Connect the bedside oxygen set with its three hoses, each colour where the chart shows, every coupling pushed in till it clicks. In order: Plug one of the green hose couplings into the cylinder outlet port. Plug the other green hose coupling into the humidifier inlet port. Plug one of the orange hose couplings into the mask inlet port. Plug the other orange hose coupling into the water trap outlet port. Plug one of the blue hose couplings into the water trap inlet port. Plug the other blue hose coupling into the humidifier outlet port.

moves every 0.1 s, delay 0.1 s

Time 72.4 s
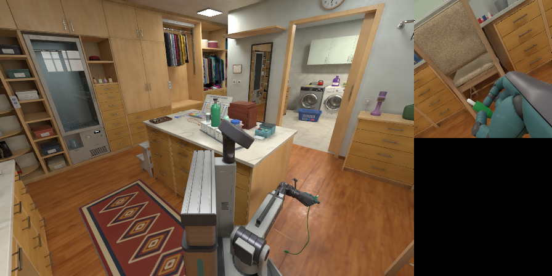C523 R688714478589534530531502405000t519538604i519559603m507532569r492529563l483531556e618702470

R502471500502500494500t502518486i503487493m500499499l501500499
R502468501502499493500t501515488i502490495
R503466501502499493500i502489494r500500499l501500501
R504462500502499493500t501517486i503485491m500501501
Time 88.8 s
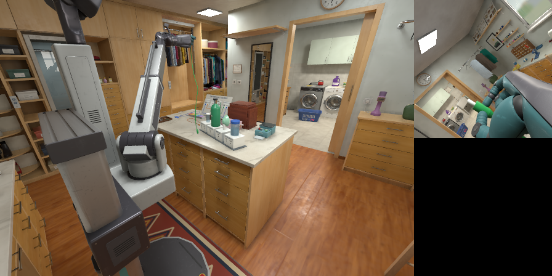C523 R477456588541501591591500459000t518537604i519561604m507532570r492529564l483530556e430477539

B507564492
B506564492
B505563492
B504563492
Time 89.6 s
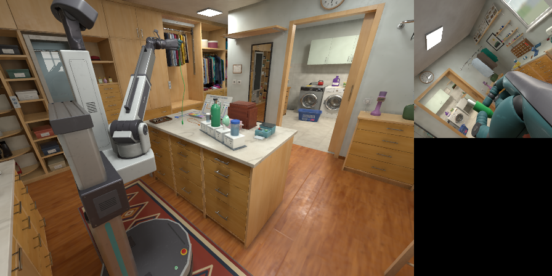C523 R452456628545500589589500455000t518537604i519561604m507532570r492529564l483530556e402477580

B504555493
B504553493
B504550494
B504547494
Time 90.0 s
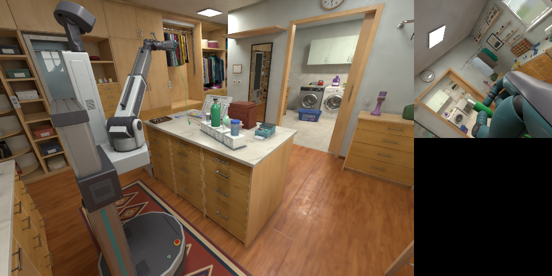C523 R441456646547500588588500453000t518537604i519561604m507532570r492529564l483530556e390477598

B504544494
B504542495
B504539495
B503535495
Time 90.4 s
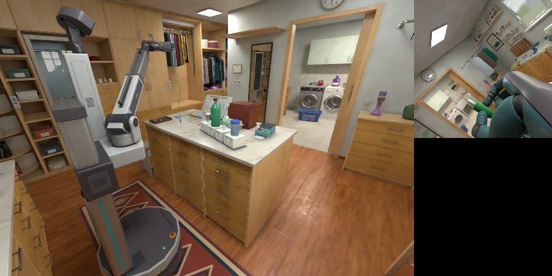C523 R433456660548500587587500452000t518537604i519561604m507532570r492529564l483530556e382477613

B503531496
B502528497
B502524497
B502520497
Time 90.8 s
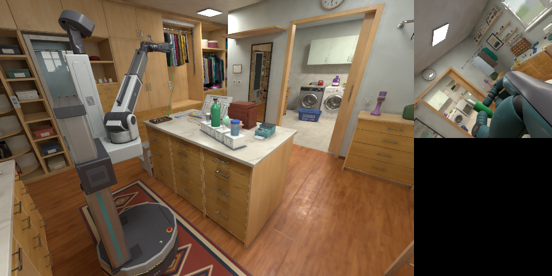C523 R428456670550500587587500450000t518537604i519561604m507532570r492529564l483530556e376477623

B501517498
B501513499
B501508499
B500504499
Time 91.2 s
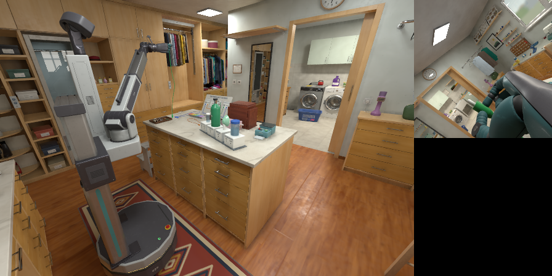C523 R425456676550500587587500450000t518537604i519561604m507532570r492529564l483530556e374477628

hold
hold
hold
hold
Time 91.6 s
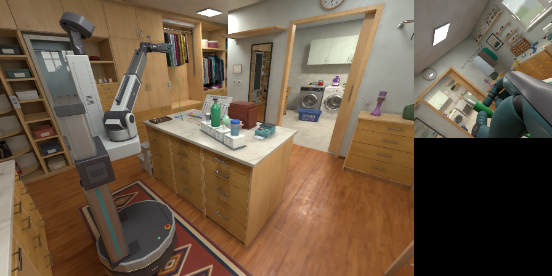C523 R425456676550500587587500450000t518537604i519561604m507532570r492529564l483530556e374477629

hold
hold
hold
hold
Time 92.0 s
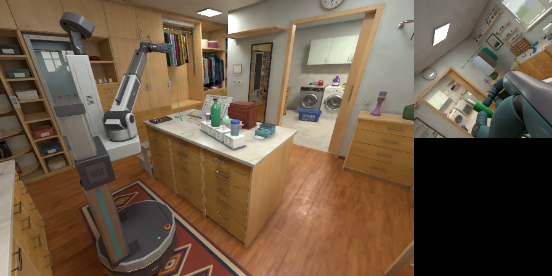C523 R425456676550500587587500450000t518537604i519561604m507532570r492529564l483530556e373477629

hold
hold
hold
hold
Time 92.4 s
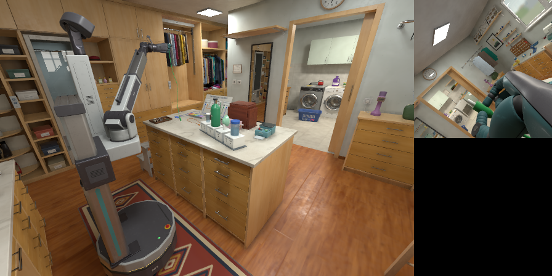C523 R425456676550500587587500450000t518537604i519561604m507532570r492529564l483530556e373477629

hold
hold
hold
hold
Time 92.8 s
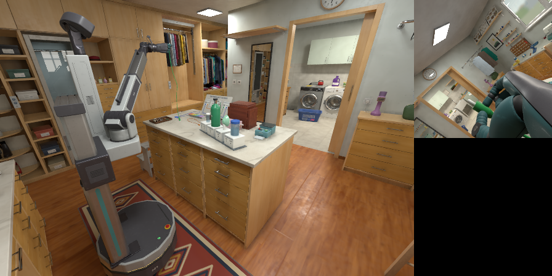C523 R425456676550500587587500450000t518537604i519561604m507532570r492529564l483530556e373477629

hold
hold
hold
hold
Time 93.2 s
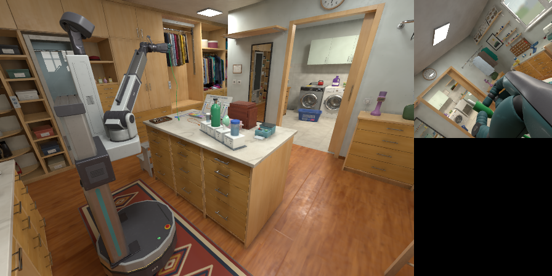C523 R425456676550500587587500450000t518537604i519561604m507532570r492529564l483530556e373477629

hold
hold
hold
hold
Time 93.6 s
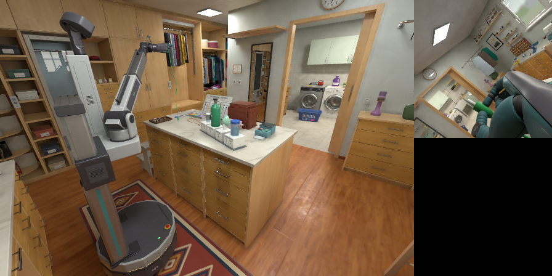C523 R425456676550500587587500450000t518537604i519561604m507532570r492529564l483530556e373477629

hold
hold
hold
hold
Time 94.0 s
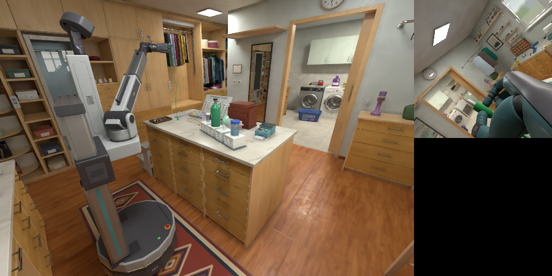C523 R425456676550500587587500450000t518537604i519561604m507532570r492529564l483530556e373477629

hold
hold
hold
hold
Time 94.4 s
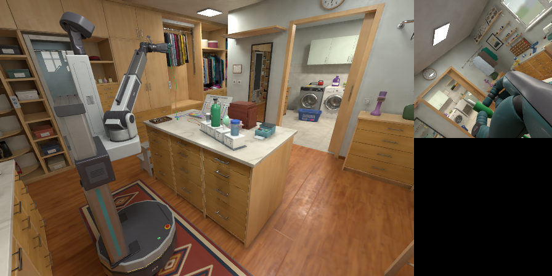C523 R425456676550500587587500450000t518537604i519561604m507532570r492529564l483530556e373477629

hold
hold
hold
hold
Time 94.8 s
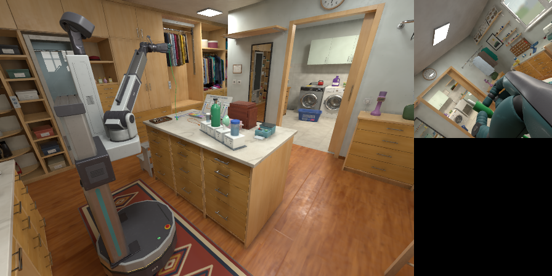C523 R425456676550500587587500450000t518537604i519561604m507532570r492529564l483530556e373477629

R506508500499501501500
R510515501498501502500
R515523501496501503500
R518529501495502504500
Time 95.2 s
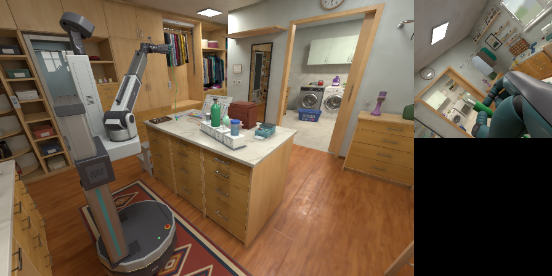C523 R427460676551503586586501449000t518537604i519561604m507532570r492529564l483530556e376480629

R520532501495502505500
R521533500495502505500t501515490i503485491
R522533497495502505500t502518488i504483488
R523534494495503505500t502520485i504481486
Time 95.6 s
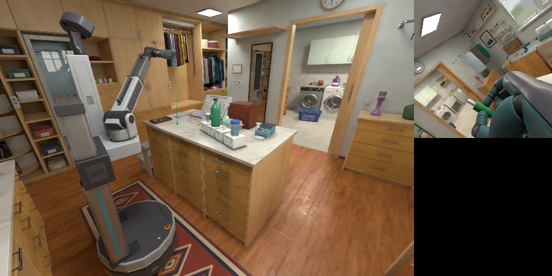C523 R435474676553513584584503447000t518537604i519560604m507532570r492529564l483530556e382488630

R524533491495503505500t503523483i505479484
R525532488494503505500t503525480i505478483
R526531483493502505500t504526478i506478482
R527530478494503506500i505478482
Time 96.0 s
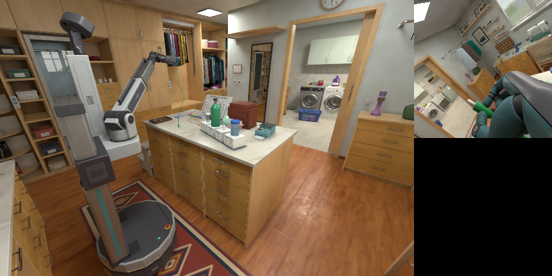C523 R445488671555523580582504443000t518537604i519559603m507532570r492529564l483530556e390496626

R527528474494503506500
R527527471493503506500
R527526468493503506500
R527525466494503506500
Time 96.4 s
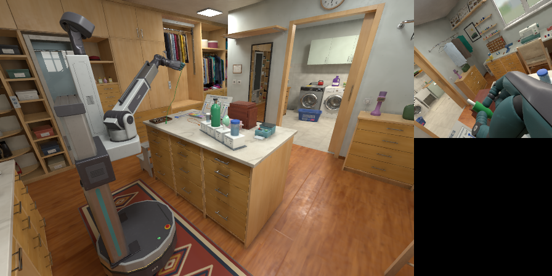C523 R456500659555535576579506439000t518538605i519559603m507532570r492529564l483530556e399501617

R527524465494503506500
R527523464493503506500
R527522464493503506500
R527523464493503505500
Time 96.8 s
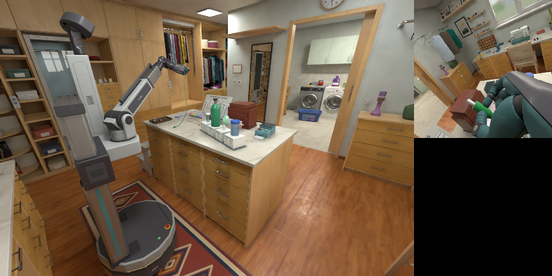C523 R466511643554546570576508436000t518538605i519559603m507532570r492529564l483530556e408505606

R526524463493503505500
R526524463494503506500t504526476i505479483
R526524464494504506500
R526525464493504506500
